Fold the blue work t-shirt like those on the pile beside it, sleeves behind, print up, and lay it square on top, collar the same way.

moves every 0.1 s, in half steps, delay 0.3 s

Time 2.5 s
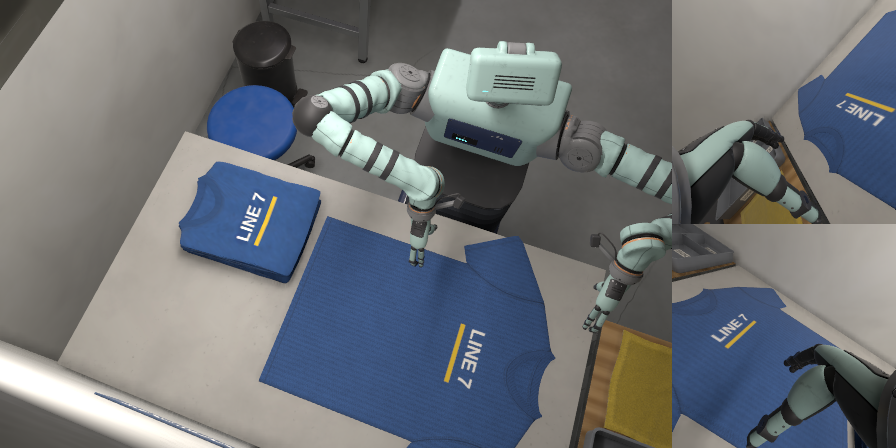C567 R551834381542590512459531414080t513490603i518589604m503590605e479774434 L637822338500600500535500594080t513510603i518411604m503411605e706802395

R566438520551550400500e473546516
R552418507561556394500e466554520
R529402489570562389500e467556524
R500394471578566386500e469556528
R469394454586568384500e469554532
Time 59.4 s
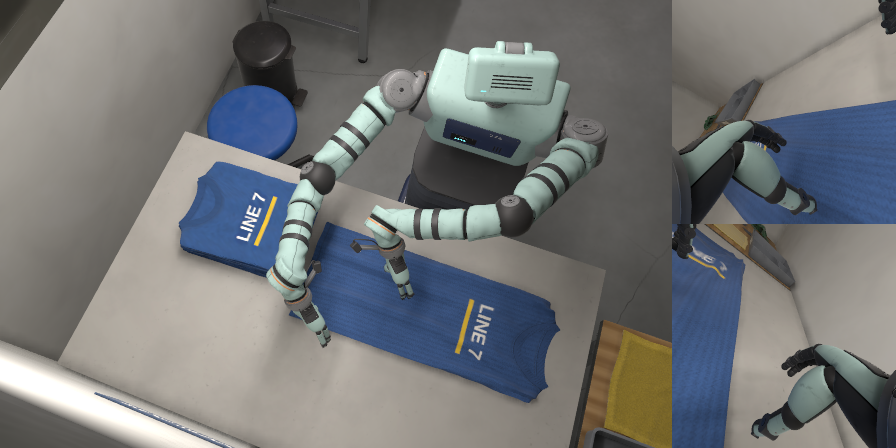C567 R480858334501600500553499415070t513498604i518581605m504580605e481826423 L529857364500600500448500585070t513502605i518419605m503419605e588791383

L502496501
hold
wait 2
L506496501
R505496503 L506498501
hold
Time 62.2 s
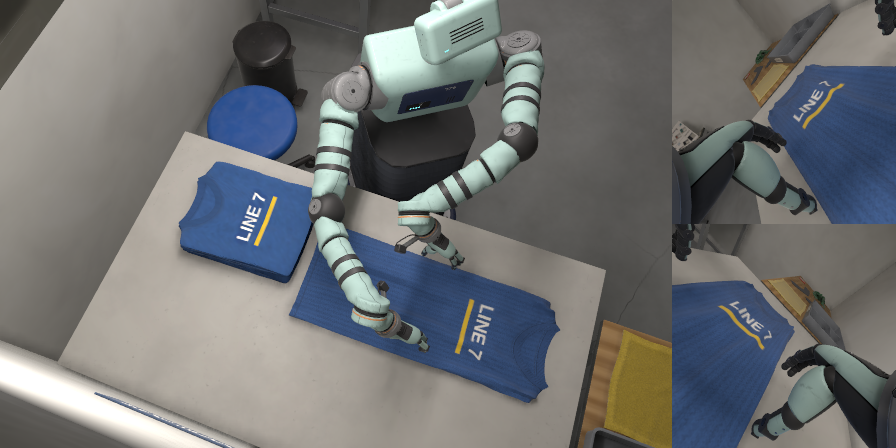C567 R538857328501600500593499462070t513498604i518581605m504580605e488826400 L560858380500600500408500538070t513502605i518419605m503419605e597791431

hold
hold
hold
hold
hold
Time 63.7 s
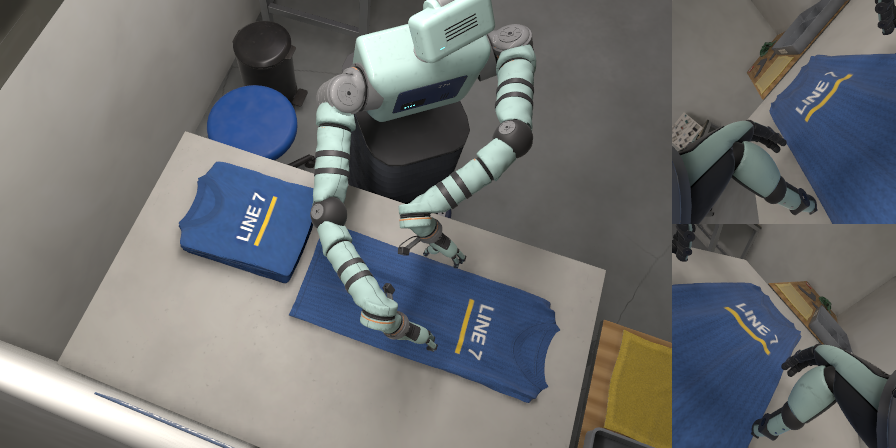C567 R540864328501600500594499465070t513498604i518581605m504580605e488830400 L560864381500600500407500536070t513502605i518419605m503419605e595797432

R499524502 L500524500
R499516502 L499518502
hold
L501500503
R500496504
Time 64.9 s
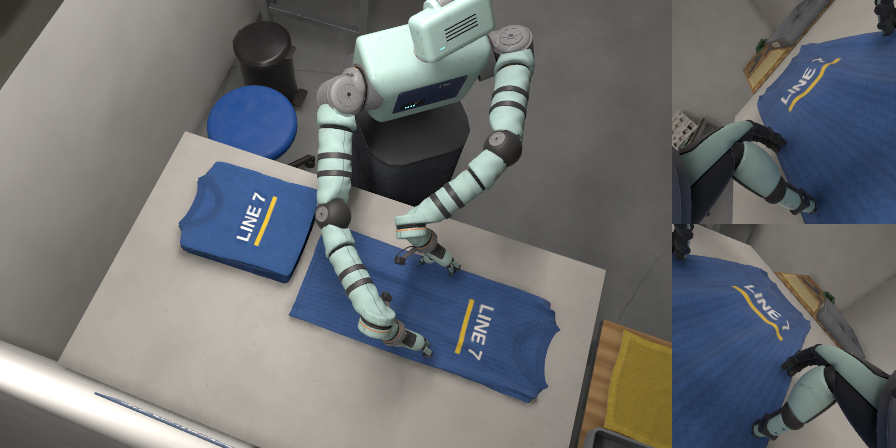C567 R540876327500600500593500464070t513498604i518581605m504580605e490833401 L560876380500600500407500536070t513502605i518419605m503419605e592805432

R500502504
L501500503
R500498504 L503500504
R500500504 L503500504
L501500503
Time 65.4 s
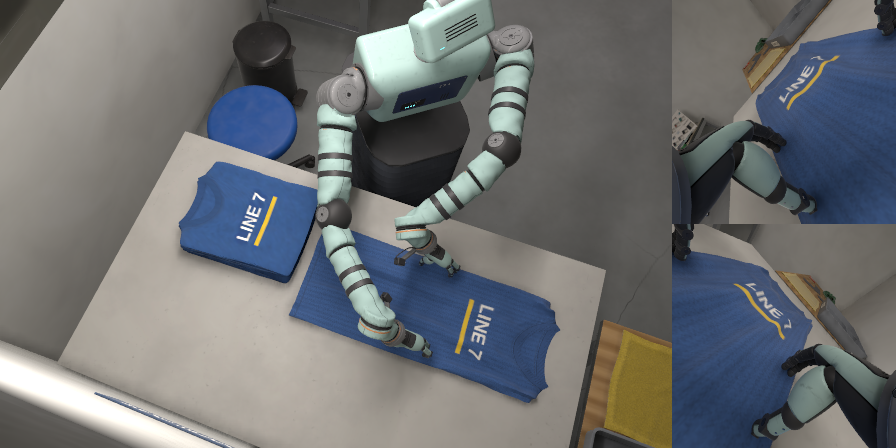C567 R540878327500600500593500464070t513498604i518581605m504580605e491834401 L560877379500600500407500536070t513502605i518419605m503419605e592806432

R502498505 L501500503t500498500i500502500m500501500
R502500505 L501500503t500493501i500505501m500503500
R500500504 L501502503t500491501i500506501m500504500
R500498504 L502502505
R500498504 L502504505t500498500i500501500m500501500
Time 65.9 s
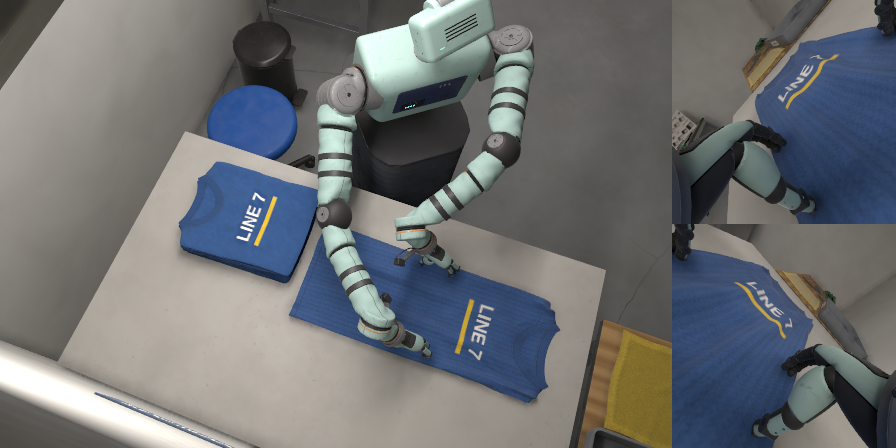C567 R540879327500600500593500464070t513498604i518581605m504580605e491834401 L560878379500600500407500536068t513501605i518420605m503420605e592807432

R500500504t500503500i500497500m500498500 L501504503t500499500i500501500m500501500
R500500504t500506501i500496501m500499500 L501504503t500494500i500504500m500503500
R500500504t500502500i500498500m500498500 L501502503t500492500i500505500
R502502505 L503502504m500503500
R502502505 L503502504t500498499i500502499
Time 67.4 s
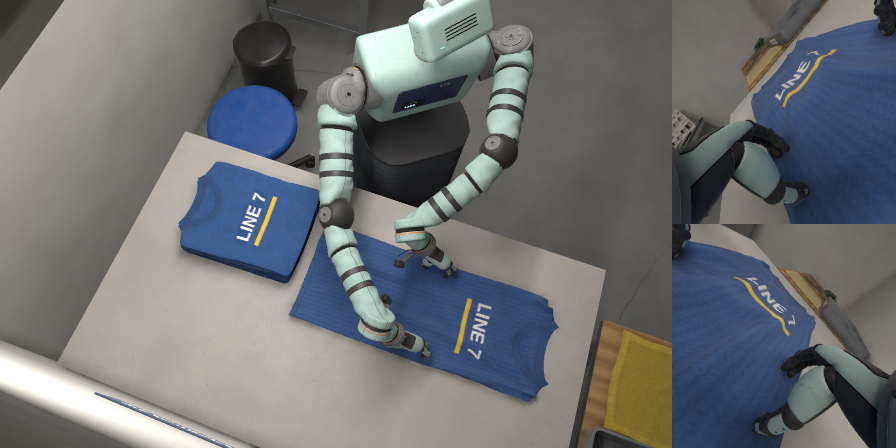C567 R540882327500600500593500464065t513500604i518578605m504578605e492835401 L560882379500600500407500536045t513489604i518432605m503431605e591809432

R501504503
Rt500503500i500497500m500497500 Lt500500501
R500502504t500509501i500494501 Lt500502500i500498500m500500501
Rt501517500i500489500m500495500 Lt500505500i500495500m500496500
Rt501520499i500487500m500493500 Lt500507500i500492500m500494500
Rt501515499i500490500 Lt500507500i500492500m500493500
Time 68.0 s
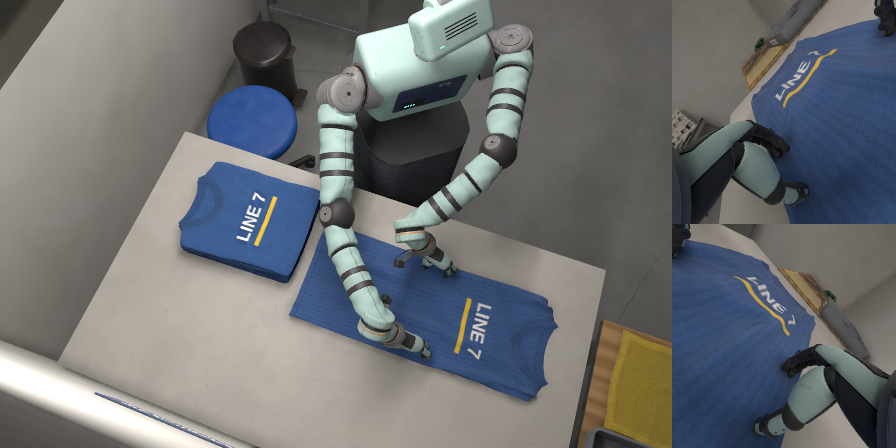C567 R540882327501600500593499464064t513500604i518577605m503578605e492835401 L560882379500600500407500536045t513489605i518432605m503431605e591810432

Ri500492500m500494500 Lt500506500i500493500m500494500
Ri500494499m500494500 Lt500506500i500494500
Rt500501500 Lt500506500m500496501
Lt500501500i500497500m500499501
Rt500497500i500501500m500500501 Lt500494500i500502500m500502500
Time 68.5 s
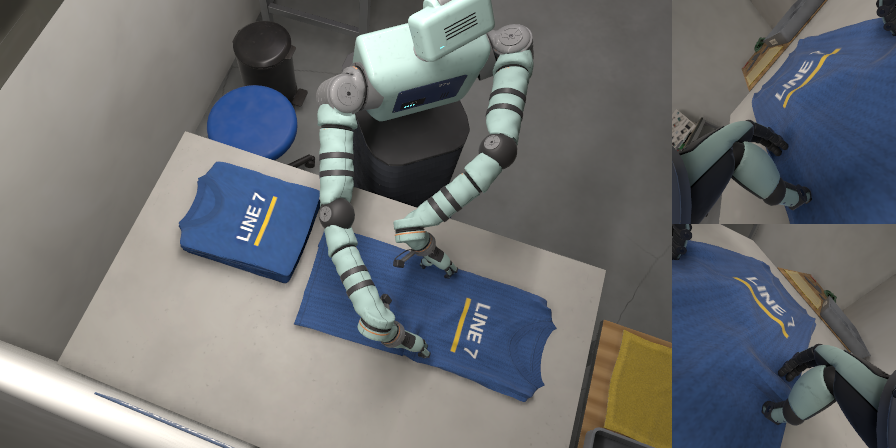C567 R540882327500600500593500464037t513518604i518566606m504569605e492835401 L559882380500600500407500536055t513494605i518427606m503426605e591810432

Rt499492501i500506501m500505501 Lt500485499i500508500m500505500
Rt499488501i500509501m500507501 Lt501477497i500514499m500508499
Rt499488500i500509500m500508500
R498504504t500490500i500508500m500506500 Lt501489498m500507500
Rt500492500i500506500m500505500 Lt500497500i500506499m500506500
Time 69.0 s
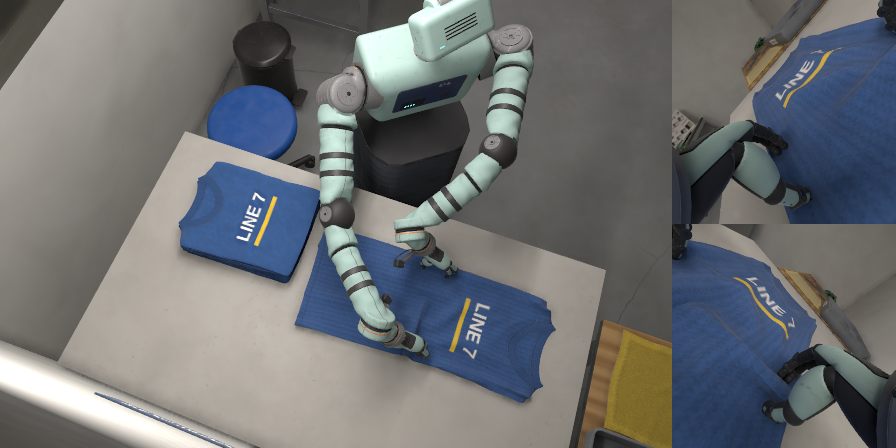C567 R540882327500600500593500464039t513515604i518566605m504567605e492835401 L560882379500600500407500536048t513489604i517429606m503427605e591810432

Rt501494500i500505500 Lt500501501i500504500
Rt501500500i500499500m500499500 Lt500502501i500502500
Rt501511500i500494500m500497500 Lt500506501i500499500m500500501
Rt501524497i500485499m500492499 Lt499512501i500494500m500496501
Rt502536492i499478497m500488498 Lt499515502i500491501m500493501
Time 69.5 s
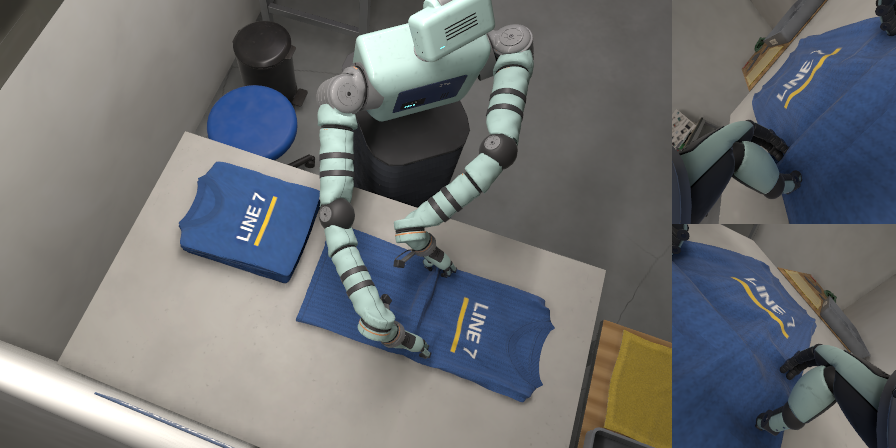C567 R540882327500600500593500464059t512503605i518575605m504575605e492835401 L560882379500600500407500536025t513476603i517439605m503437604e591810432

Rt502531492i499480496m500487498 L501504503t499514501i500491501m500493501
Rt501516496i500487497m500490499 Lt500512500i500492500m500493500
Rt500500502i500495500m500494501 Lt500509500i500494500
Rt499494503i500498501 Lt501507500i501495500m500496501
R498502504t499494503i500499501 Li501496500m500497501
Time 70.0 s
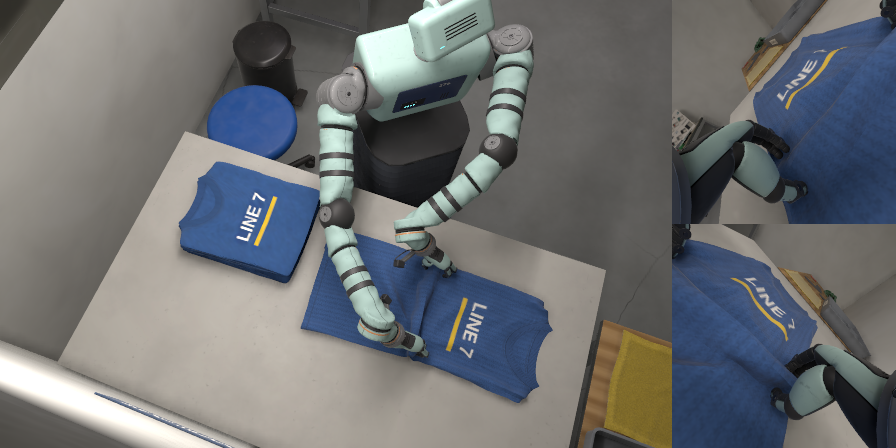C567 R540882327500600500593500464009t514536599i517555603m504560603e492835401 L560882379500600500407500536046t512490605i517431605m503431605e591810432

R498504504t499495502m500498501
Rt499495502i500501501 Lt500496500i500502500m500501500
Lt500488500i500507500m500503500
Rt500496501 Lt501480498i499512499m500506499
Lt501479498i499513499m500507500
Rt500496501m500499500 Lt501485498i500511499m500507500
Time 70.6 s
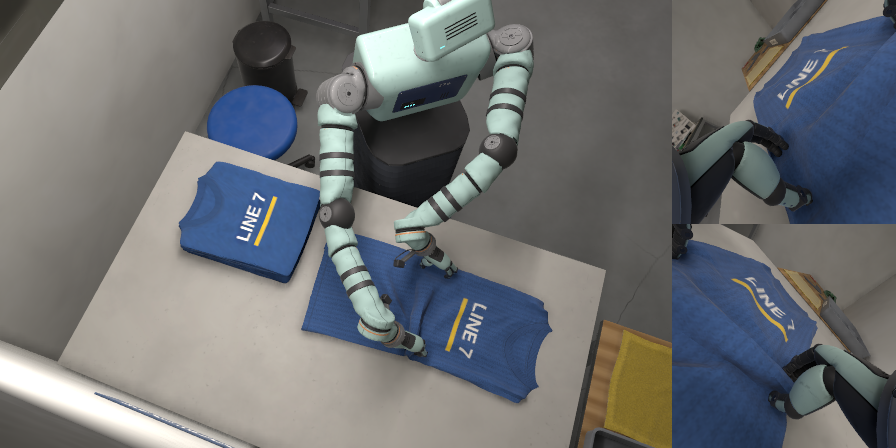C567 R540882327501600500593499464013t513529603i517554604m504557605e492835401 L560882379500600500407500536053t513494605i518429605m504428605e591810432

Rt500494502i501505501m500502501 Lt500494499m500506500
R498504504t500487502i501510501m500507501 Lt500499500m500505500
Rt500484501i501514501m500511501 Lt500502500i500502500
Rt500484500i500513500m500511500 Lt500503501m500503501
Rt500486500i500511500m500509500 L501506503t500503501i500500501
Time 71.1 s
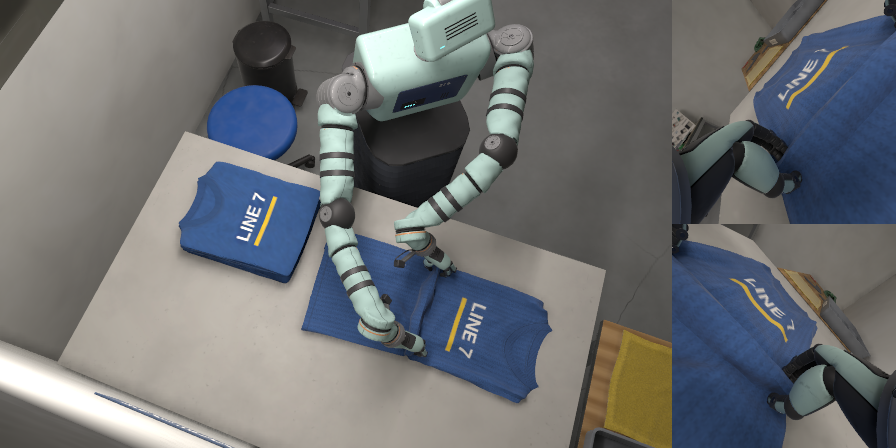C567 R540882327501600500593499464017t513526604i517555605m504557605e492835401 L560882379500600500407500536022t513475603i518442605m504438604e591810432

R500504504t500489500i500508500m500506500 Lt500503501
Rt500491500i500506500m500504500
Rt500499500i500499500m500499500
Rt500508500i500497500 Lt500504501i500497500m500499500
R499504502t501520498i500489500m500494500 Lt500507501i500494500m500497500
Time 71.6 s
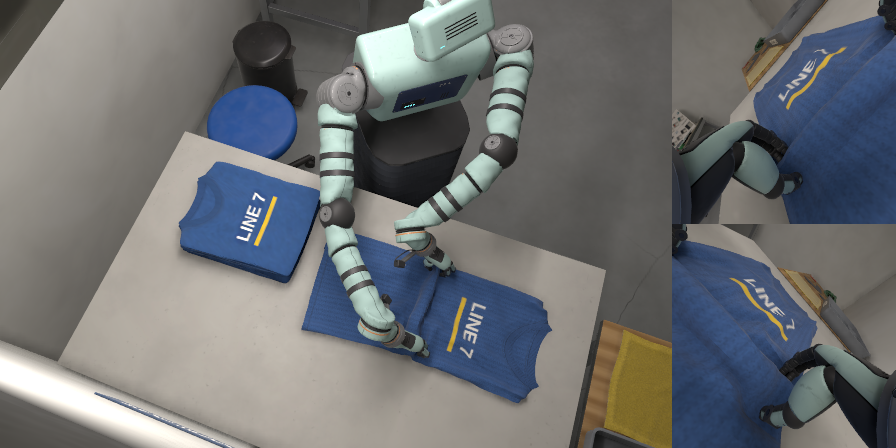C567 R540882327500600500593500464048t513509604i518569605m504570605e492835401 L560882379500600499407500536023t513477604i518443605m504440605e591810432

Rt502532493i500482497m500491498 L498506504t500509501i500492500m500495500
Rt503533490i499479496m500489498 Lt500509501i500492501m500495501
Rt502519494i500486497m500491499 L501504503t500509501i500493501m500495501
R498502504t500503500i500495499 Lt500508500i500494500m500496501
R498504504t499497502i500498500m500498501 Lt500507500i500494500m500496501
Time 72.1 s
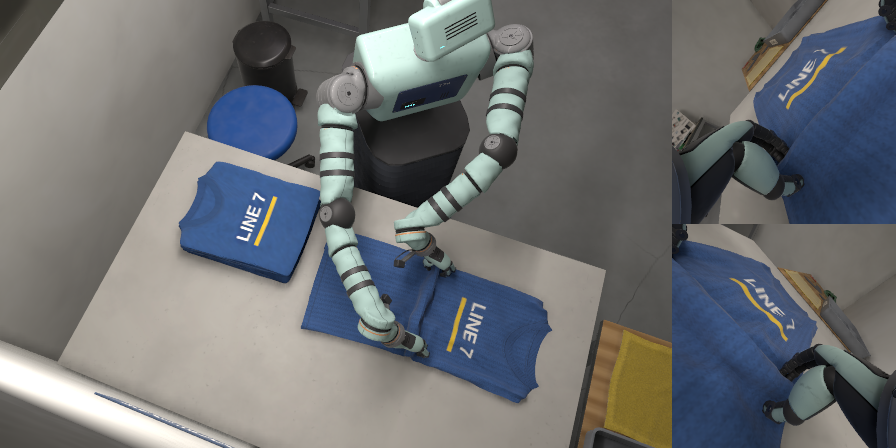C567 R540882327500600500593500464018t514529602i518558604m504563604e493835401 L560882379500600500407500536030t513481604i518439605m503437604e591810432

Rt499495503i500499501
Rt499494503i500500501 Lt500504500
Ri500501501m500500501 Lt500498500i500501500m500501500
Rt499494502i500503501m500501501 Lt501493500i500503500
Rt499489502i500507501m500504501 Lt501479497i500512499m500506499
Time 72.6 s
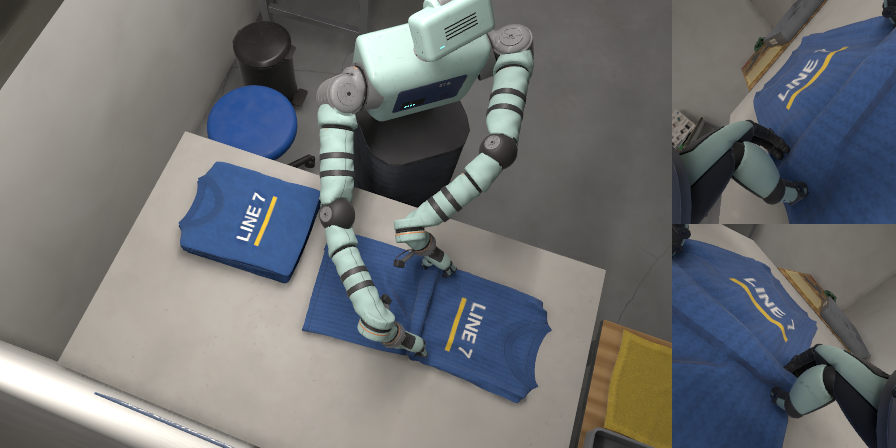C567 R540882327501600500593499464011t513532602i517553604m504557604e493835401 L560882379500600500407500536043t512489604i517433605m504434605e591810432

Rt499485502i500509501m500505501 Lt503468491i500519496m500510498
Rt500485501i500510501m500506501 Lt503470490i500520495m500511498
Rt500486501i500509501m500505501 L501504503t501485495i500512497m500509499
Rt500488501i501508501m500504501 L501504503t500499501i500505500m500504501
Rt500491501 Lt499502502i500502500
R498506504t500499500i501501500m500499500 Lt499502501
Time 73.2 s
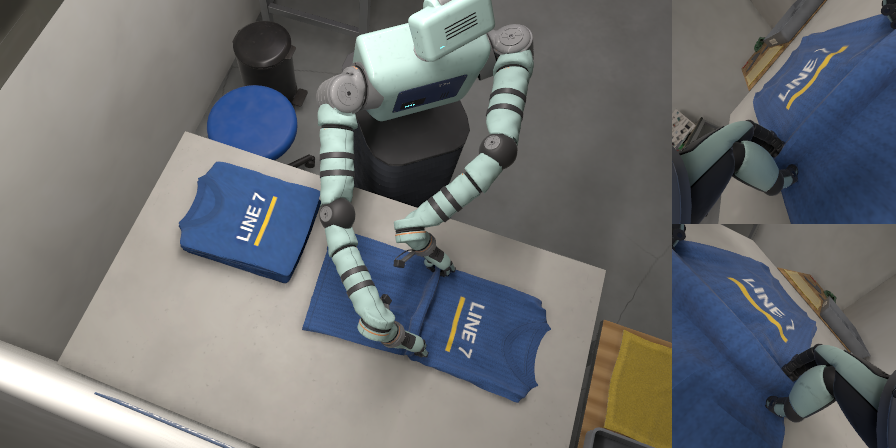C567 R540882327501600500593499464028t513520604i517560605m504562605e493835401 L560882379500600500407500536007t514465600i518447603m504443603e591810432

Rt501508500i500497500 Lt499504501i500499500m500500501
Rt501517497i500491498m500495499 Lt499509502i500495501m500497501
Rt502526494i499485497m500492498 Lt499513503i500492502m500495502
R500504504t502524492i499485496m500492498 Lt499513502i500491501m500495501
Rt501511496i500492498m500495499 Lt500512502i500492502m500495502
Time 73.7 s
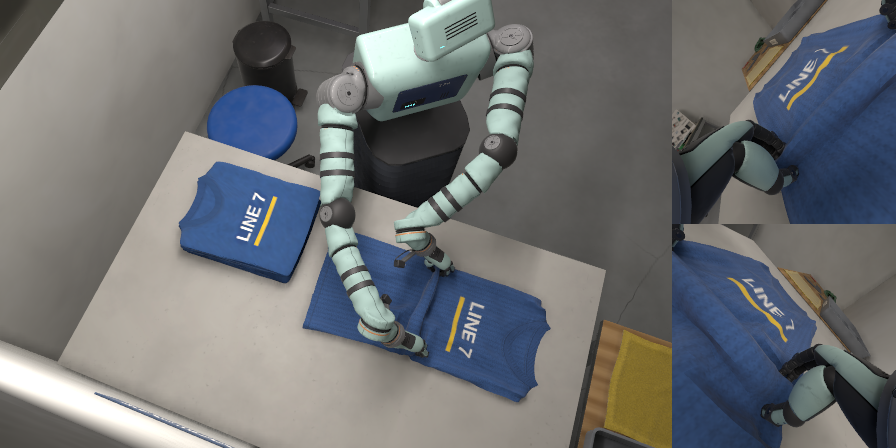C567 R540882327500600500593500464034t513516604i518562605m504563605e493835401 L560882379500600500407500536010t514469602i518448604m504444604e591810432

R498504504t500501500i500497500m500498500 Lt500510501i500493501m500495501
R498504504t500497502i500500501m500500501 Lt500508501i500494501
Rt500496502 L501504503t500506501i500494501m500496501
R498506504t499495502i500501501 L501504503
Rm500500501 Lt500498500i500501500m500501500
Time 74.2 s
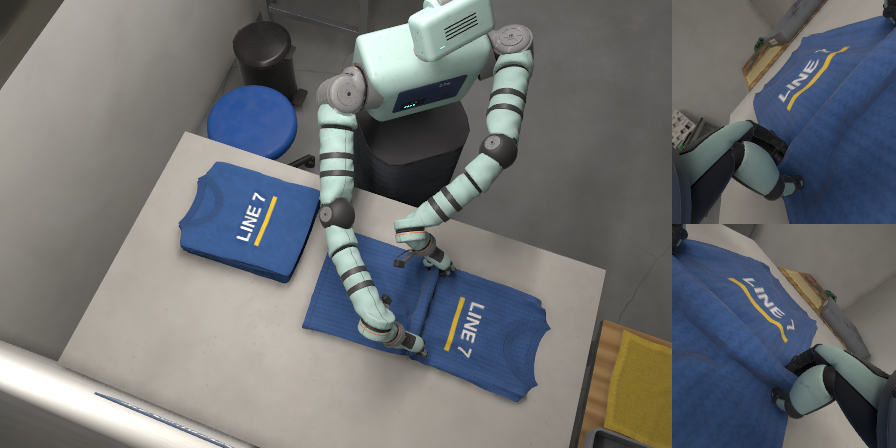C567 R540882327501600500593499464008t514533601i517552603m504556603e493835401 L560882379500600500407500536029t513482604i518440605m504440605e591810432

Rt499495502i500503501 Lt501492499i500504499
Rt499493502i501505501m500501501 Lt501480495i500512497m500506498
Rt499491502i501506501m500502501 Lt503471491i500518495m500509498
Rt500491501 Lt503474490i499517495m500509497
R498506504t500490501i500506501m500503501 L501504503t501487495i499510497m500506499
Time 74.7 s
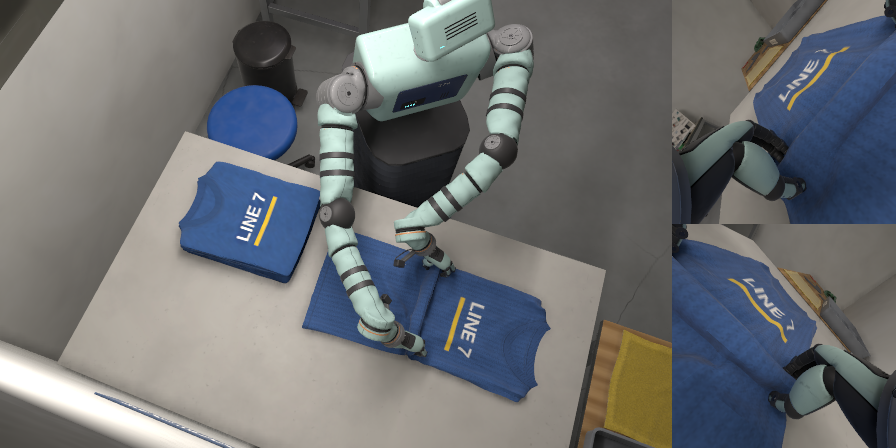C567 R540882327501600500593499464012t513529603i517553604m504556604e493835401 L560882380500600500407500536024t513478604i518442605m504440605e591810432

Rt500490501i500506501 Lt500495499i500505499m500503500
Ri500506501 L501504503t500499500i500503500m500501501
R500506504t500493501m499502501 Lt500501501i500502500
Rt500494501i500505501 Lt500502501i500501501m500501501
Rt500501500i500501500m499500500 L501506503t500503501i500500501m500500501
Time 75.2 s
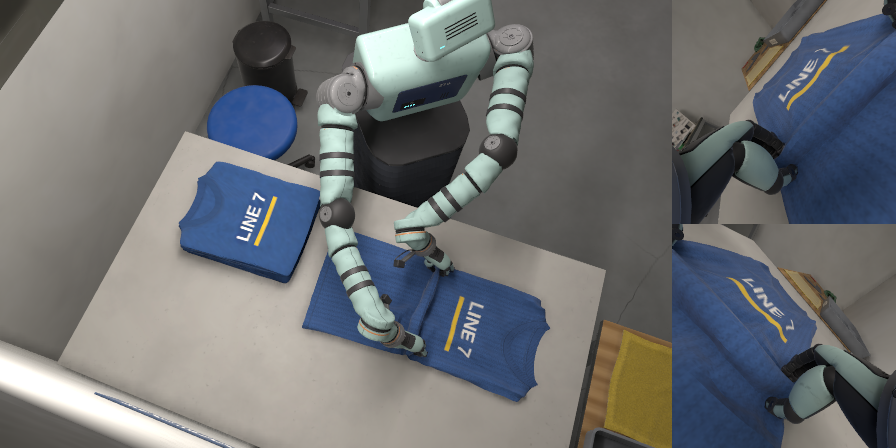C567 R540882327501600500593499464024t513521604i518557605m504558605e493835401 L560882380500600500407500536007t513467602i517449604m503446604e591810432

R498506504t501508499i500497500m500498500 Lt500503501i500499501
Rt501513498i500494499m500496499
Rt501514497i500493499 Lt499503502i500498501
Rt501513497i500492498m500495499 L501504503
Rt501513496i500491498m501495499 Lt500504501i500497501m500499501
Rt501513495i500490497m501494498 Lt500504501m500501501
Rt502516493i500488496m500493498
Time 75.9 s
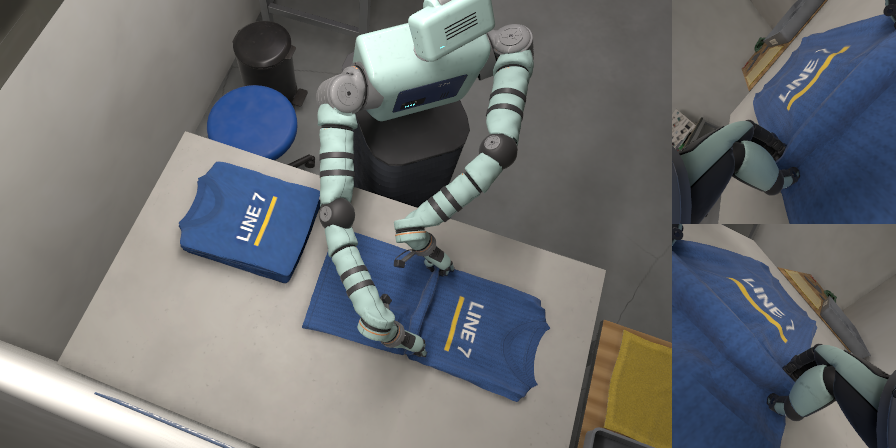C567 R540882327500600500593499464011t513530602i517553604m503555604e492835401 L560882379500600499407500536010t513471603i517449604m503446604e591810432

Rt502519491i499486495m500492498 Lt500501501i501500501
Rt503523488i499484493m500491497 Lt500498500i500501500
Ri499484493m500491497 L501504503t501487495i500508497m500504498
Rt502522490i499485494 Lt502477490i499515494m500508497
Rt502523489i499484494m501491497 Lt503475488i499517492m500509496
R498506504t503525487i499482492m501490496 Lt503473486i499518491m501509496
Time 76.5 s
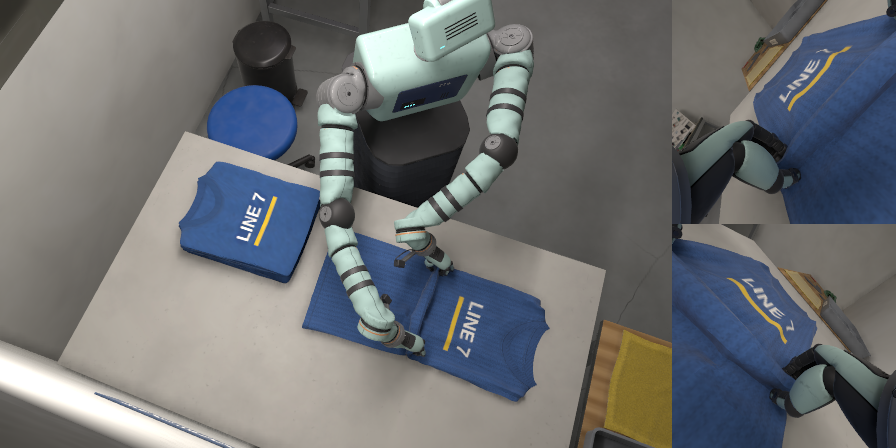C567 R540882327501600500593499464004t514533602i518549604m503551604e492835401 L560882380500600500407500536009t513470603i517450605m503447605e591810432

Rt503526486i500481491m501489496 L501504503t504473486i500519492
R500504504i499480491 Li501519491m501508496
L501506503t503472485i498519491m500509497
Rt503527485 Li498520491
Ri501480491
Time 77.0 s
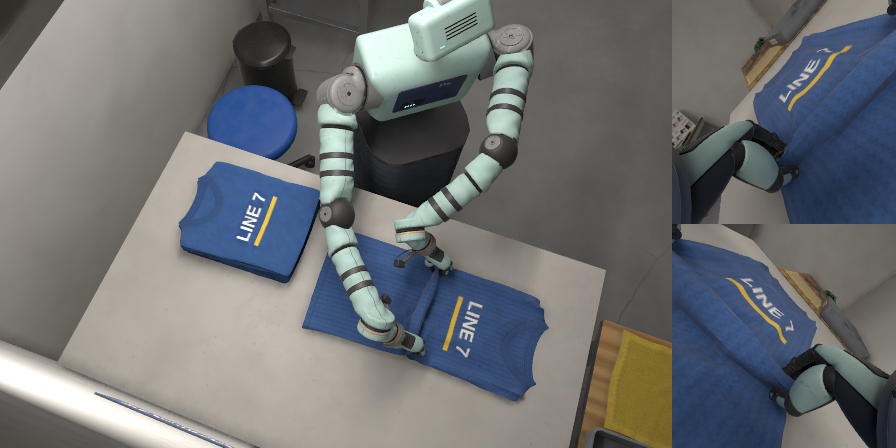C567 R540882327501600500593499464004t513533602i516549604m504550604e492835401 L560882380500600500407500536004t514468603i518451604m504450604e591810432

Lm500510496
Rm500489495 Lt503471484i498520490
Rt503528485
Li498520490
hold
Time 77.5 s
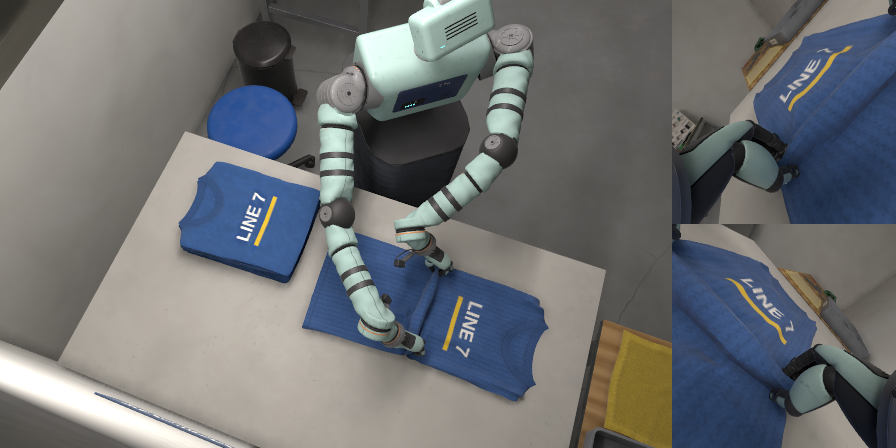C567 R540882327501600500593499464004t514533603i518549604m503549604e493835401 L560882380500600499407500536004t514468603i519452605m504450604e591810432

Li499521490
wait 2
R499498502i498480490 L501498503m501510496
R499488502 L501490503
R502476501 L504476502t504470484e510496498
R504462502499500502500t503529484 L505462503
R505450503 L506452505
R505444503 L507446503i498522489m500510495
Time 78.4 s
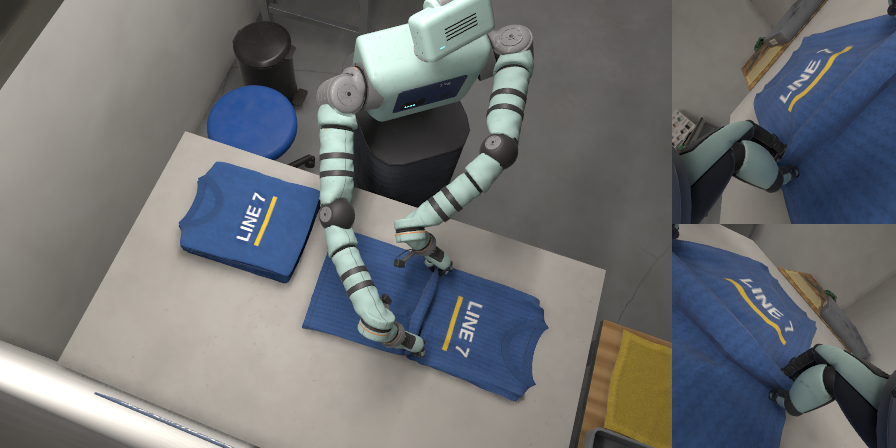C567 R540881327500600500593500464003t514532603i518549604m502548604e492834401 L560881379500600500407500536004t514468603i518452605m504451604e592808432

R504446502 L508446502503500499500
R506446501 L509446500t504469483
R508446502 L509448500
R510444502501500498500 L509448500498500499500
R510444502 L509446500t503469483
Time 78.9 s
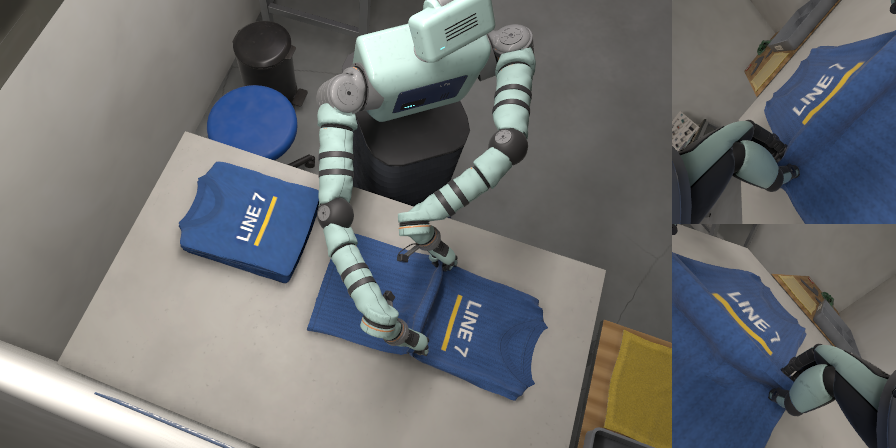C567 R541868326499600500593500464003t514533603i518549605m502548604e492828399 L561868379500600501407500536004t514468603i519452605m504451604e595799432

R510446502499500497500 L511444501499500497500
R510446502i498479490 L511446501
R509444500499500497500 L509446500499500497500
R509446500497500496500 L509446500499500497500
R510446502497500496500m502490496 L509448500500500496500
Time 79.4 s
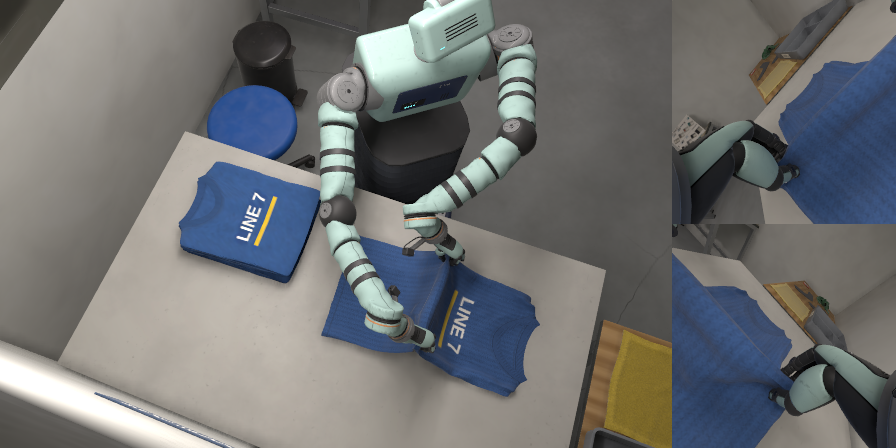C567 R543854325501600500593499464003t514533603i518549605m502548604e494821398 L564854378502600500407502536004t514468604i519452605m504451604e597790433

R510444502497500496500 L509446500498500495500m500511495
R510446502498500495500 L509444500498500495500
R510446502498500495500t503530484m500489495 L508446502498500495500
R511446501498500495500 L508446502496500494500
R511444501496500494500 L509446500496500494500
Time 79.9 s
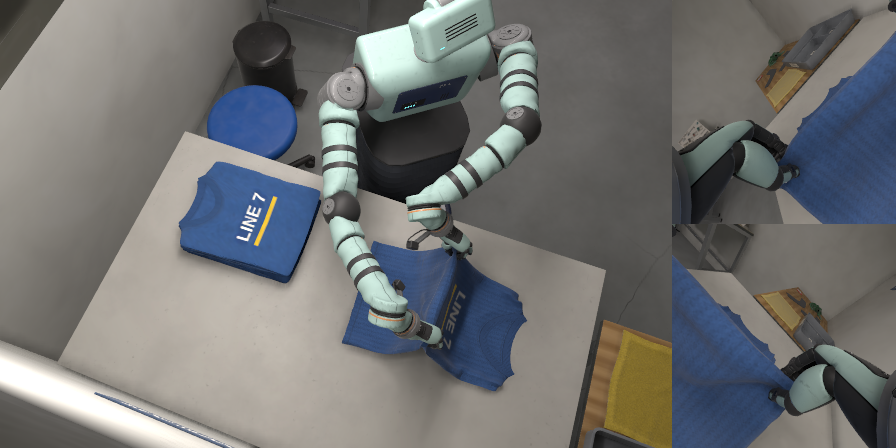C567 R546840324505600498593495464003t515532603i518549605m504548605e496813397 L566840377505600499407505536003t514468604i519452605m504451604e597781435

R510444502496500494500i498478489 L509446500497500492500
R507446503497500492500 L508446502497500492500e495496502
R506448505497500492500t503530483 L508446502497500492500e499500502
R504448506497500492500 L511448501497500492500e498502499
R503446508497500492500 L512448499497500492500e496498503
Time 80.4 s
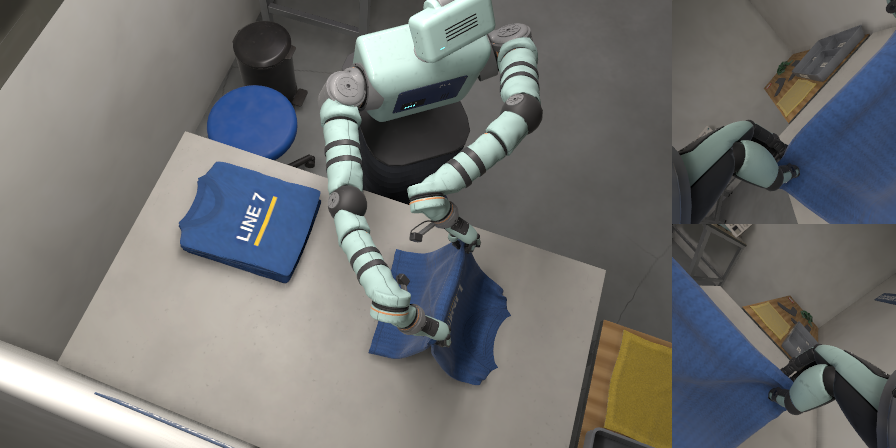C567 R549825322511599496593489465003t514533603i518549605m502547605e500804396 L568825376512599496407512536003t514468604i519452605m504451605e596775438

R502446510495502491500 L513448501495502491500e497496501
R501446512495504491500 L512448503495504491500e498486508
R500448513495506491500 L513448506495506491500e500474513
R501448516495508491500 L516448508495508491500e507472514
R500448520495510491500 L517448510495510491500e510470516
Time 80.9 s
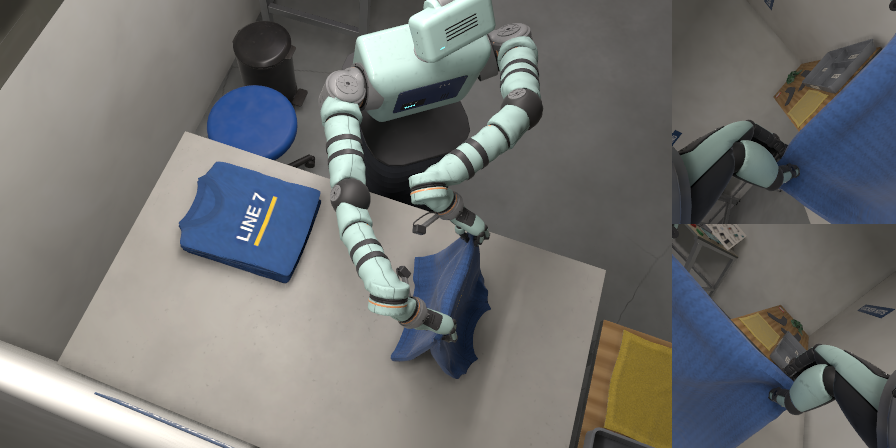C567 R550811323519598493591480464003t514533603i518549605m502547605e499799397 L571811376519598493409520536003t514468604i519451605m504451605e596771439

R501450521496510489500 L517448510496510489500e508470517
R500454518496510489500m502489494 L515452509495508491500e505470518
R500462518497508492500 L514462509494508493500e506476516
R500470513496506494500 L512472508496508494500e506484512
R502478510497504496500 L508480506498506495500e503490508
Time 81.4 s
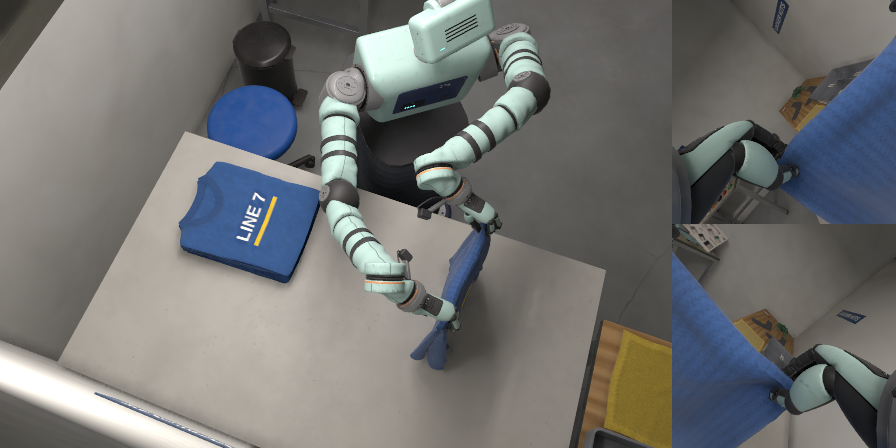C567 R550798326526596487586471458003t514533603i518549605m502548605e492800397 L575798377527596488414529542003t514467603i519451605m504451605e598761445

R501486507499502497500 L506486505
hold
hold
L501496503
hold
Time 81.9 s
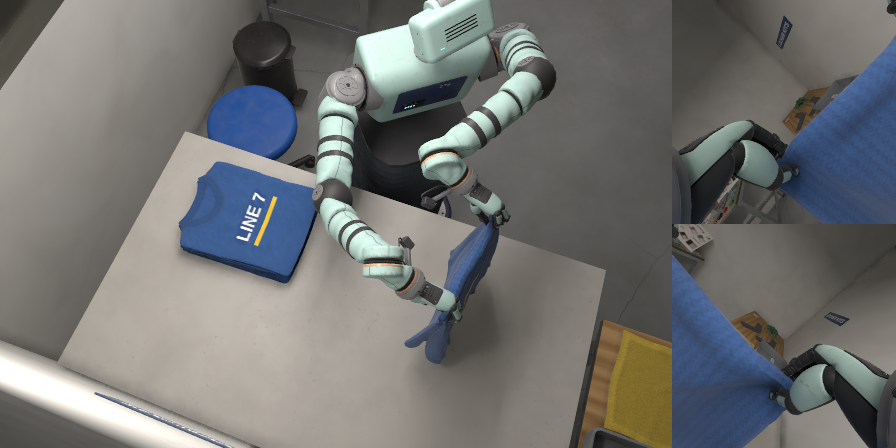C567 R550792328529594484583466455003t514533603i518549605m503548605e490800397 L577793377530594484418534546003t515467603i519451605m504451605e599757448

hold
hold
hold
hold
hold
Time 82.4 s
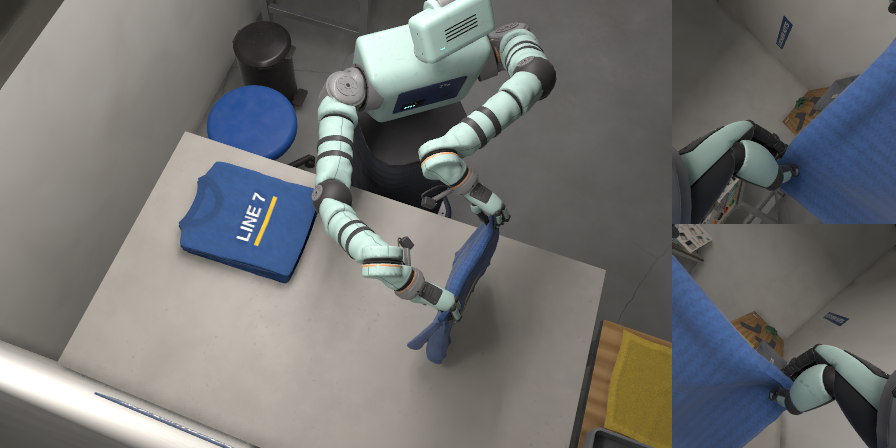C567 R550793327530594484583466455003t514533603i518549605m503548605e490800397 L577792377530594484418534546003t515467603i519451605m504451605e599757448

hold
hold
hold
hold
hold
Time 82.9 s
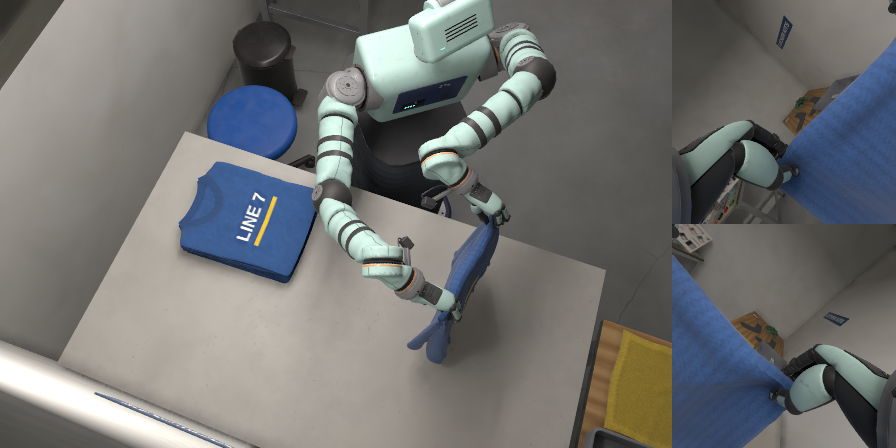C567 R550793327530594484583466455003t514533603i518549605m503548605e490800397 L577792377530594484418534546003t515467603i519451605m504451605e599757448

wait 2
R500490509498504499500 L508492506498504499500
R500484513497508496500 L514484507497506496500
R502478519495512496500e479502501 L521478508497510496500
R501472522496514494500 L526472506495514496500
R499466526494518493500 L532468506494518493500
R500466529494520493500 L538466504494520493500
R503468530495522491500 L537468502494522495500
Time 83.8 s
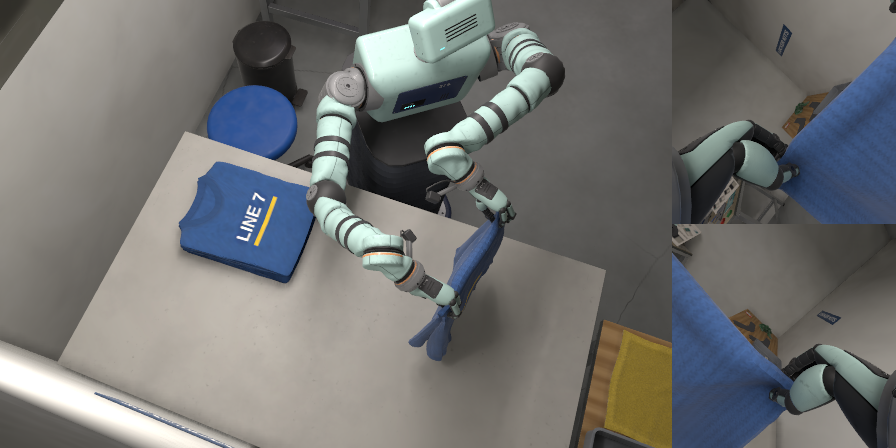C567 R550789330531593479577463449003t514533603i518549605m503548605e485801397 L581788378531593479423537551003t515467603i519451606m504451605e605755449

R504470529495522491500 L536472499493522492500
R503476526494522493500 L537476497493522492500
R504480524494522495500 L536480495494522495500
R505482522494522495500 L535484492495522496500
R508484521494522495500 L532486489494522495500i497524488e557534496
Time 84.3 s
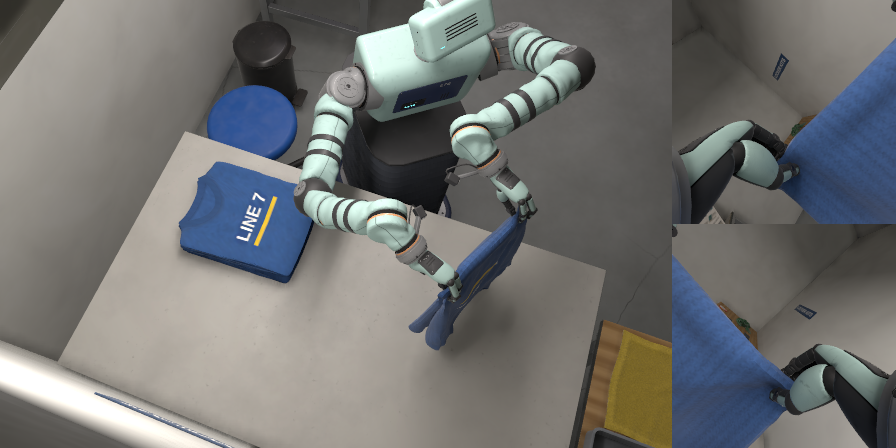C567 R550781337532589468562455436003t513533603i518549605m503548605e478802398 L590781377532589467437546563003t515467603i519451606m504451605e622755452

R508486521493522497500 L532488484493524497500
R506488520495524497500 L531488481495524497500
R506488520495524497500 L529488481495522497500
R506488520495522497500 L528490478493524497500
R506490520495522497500 L529492476493524497500
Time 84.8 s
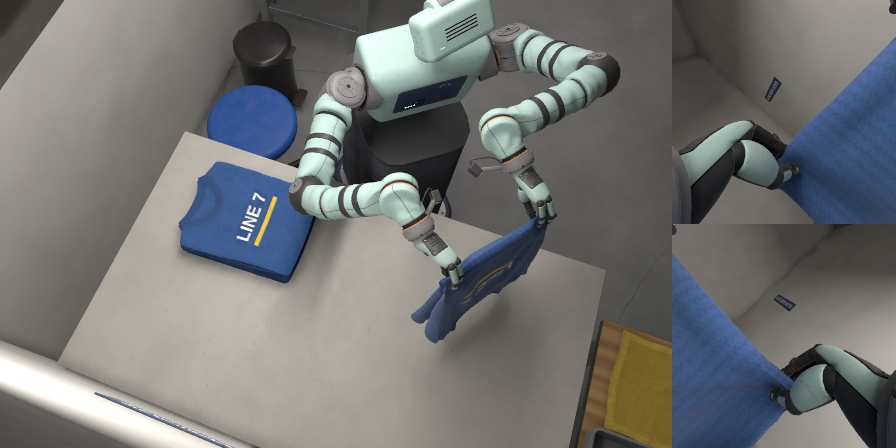C567 R551778341527586456545448427003t513533603i518549605m503548605e476800399 L599778372527586457454551573002t516466603i519451606m504451605e637762452

R509494519495524497500 L529494476493524497500
R509494519495524497500 L529496476492524498500
R509494519494524499500 L528496473494524499500
R510496516494524499500 L526496473494524499500
R514498513494524499500 L525498470494524499500
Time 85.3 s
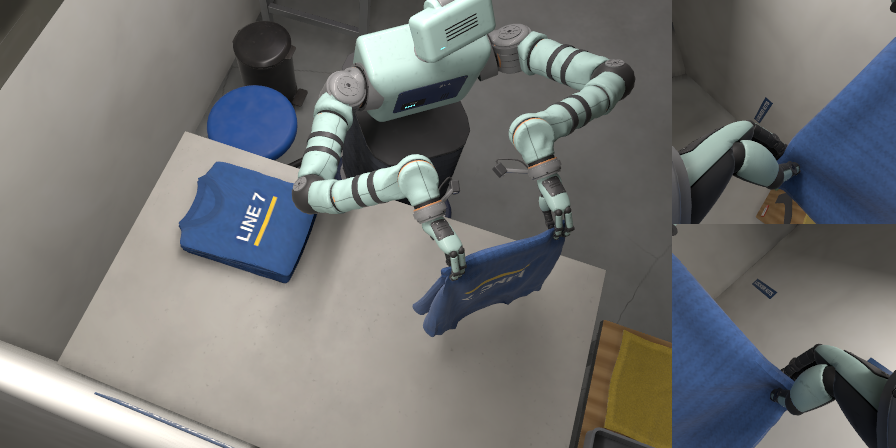C567 R552776345518582446527443422003t512534603i518549605m503549605e479798399 L606777364518582446473557578002t517466603i519450606m504452605e648770454

R518498513494522499500 L526498468492522498500
R519498511494524499500 L527498466492522498500
R522498510494524499500 L526496464493524501500
R524498509494524499500 L524498463493524501500
R526498510493524501500 L524498463491524500500
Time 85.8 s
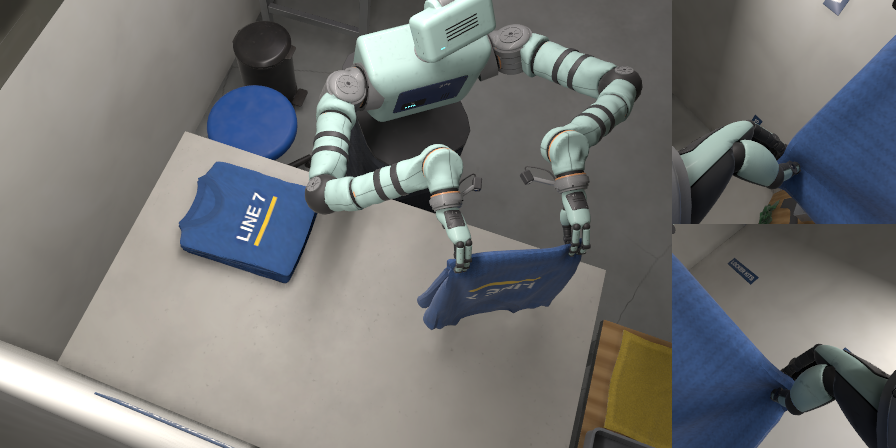C567 R556777348506579439508439422002t512534603i518548605m503549605e488796397 L613777354507579439491561579002t517466603i518450606m504452605e654777455

R526496510493522501500 L524496463493524501500
R528496511493522501500 L524496463493524501500
R531498510493524501500 L523496465493524501500
R533498509493524501500 L526498464493524501500
R536498508493524501500 L526496464491522500500
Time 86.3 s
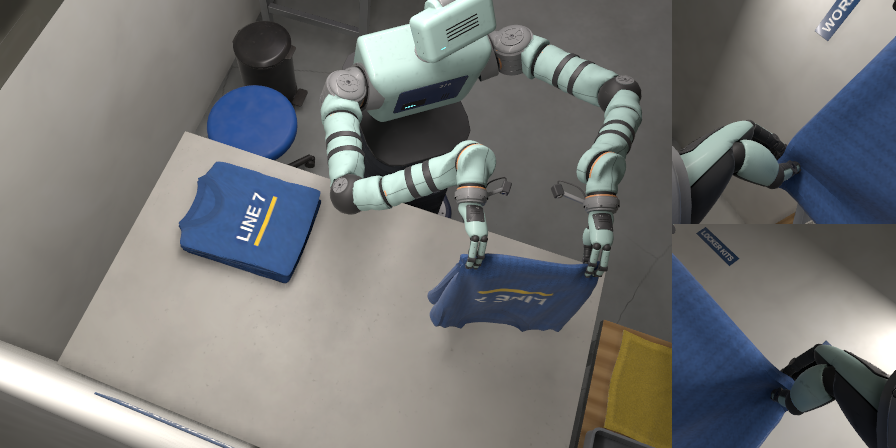C567 R563776350492575434491434426002t512534603i518548605m503549605e503795398 L620777343492575435508566575001t518466603i518450606m504452605e655783453

R533498509495520502500 L524496467491520500500
R527498508495516502500 L519496474494518499500
R519496507496514500500e535488514 L511496481496512500500
R513496506497510501500 L503498488496508500500
hold
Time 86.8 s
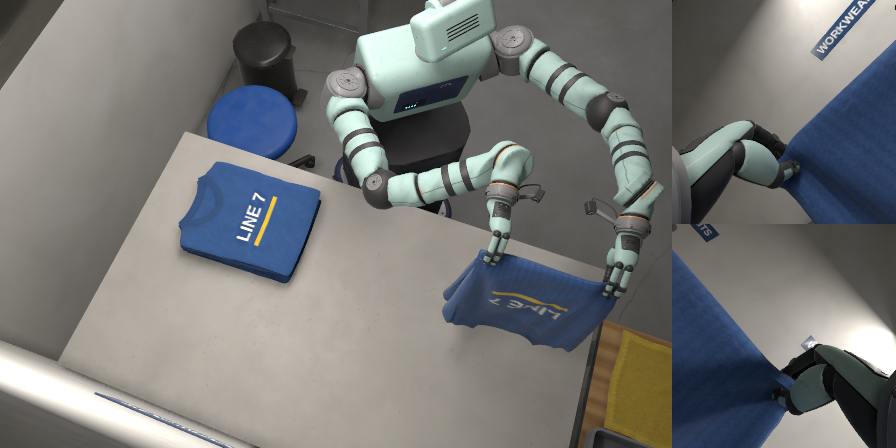C567 R572777351477571434478430432002t511534603i518548605m503549605e521796401 L627776333477572434522570568001t518465603i518450606m504452605e647790444

R498496504
L497496505
hold
L496496505500502500500
hold
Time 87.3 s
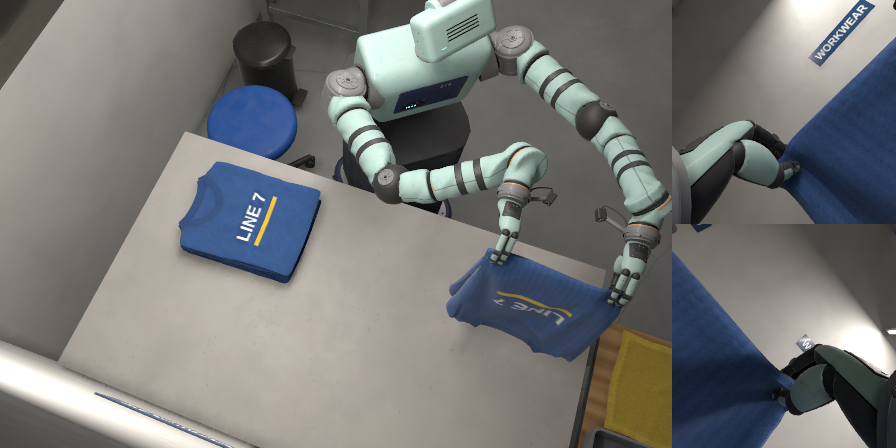C567 R574776351474570434475429434002t511534603i518548605m503549605e524794403 L628777331475570433524571566001t518465603i518450606m504453605e644790442

hold
hold
hold
R496498505 L494496508
R494498504 L491496509
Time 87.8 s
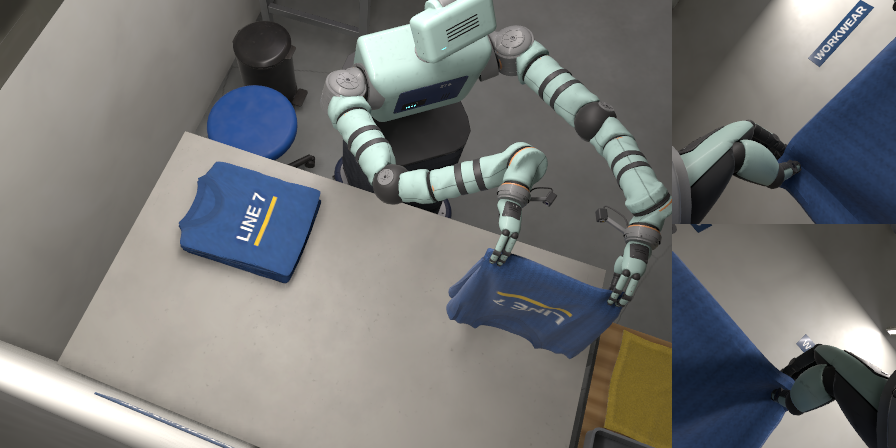C567 R574776351474570434475429434002t511534603i518548605m503549605e524794403 L628777330474570434525571566001t518465603i518450606m504453605e643790442

hold
hold
hold
hold
hold
